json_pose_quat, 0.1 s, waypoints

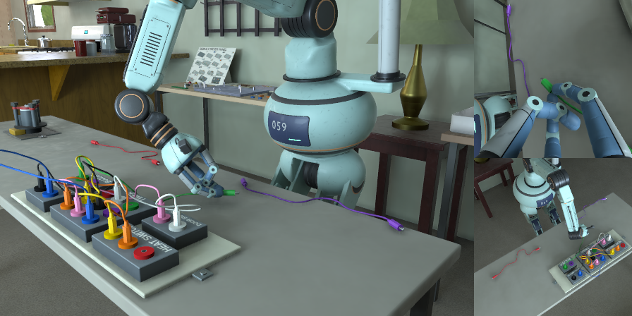R 407 97 746, -41 59 -69, 43 -55 -72, 15, tips 0 28 102, 8 2 144, -9 4 144. Base. Camera 977 730 1068, -67 -68 -28, -71 70 -1
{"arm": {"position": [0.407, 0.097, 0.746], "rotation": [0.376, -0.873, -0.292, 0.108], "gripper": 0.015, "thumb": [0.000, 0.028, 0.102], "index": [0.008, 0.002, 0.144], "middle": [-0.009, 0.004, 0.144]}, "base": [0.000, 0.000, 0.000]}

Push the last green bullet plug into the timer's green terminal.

{"arm": {"position": [0.411, 0.096, 0.786], "rotation": [0.293, -0.895, -0.334, 0.047], "gripper": 0.000, "index": [-0.006, 0.002, 0.137], "middle": [0.004, 0.002, 0.137]}}
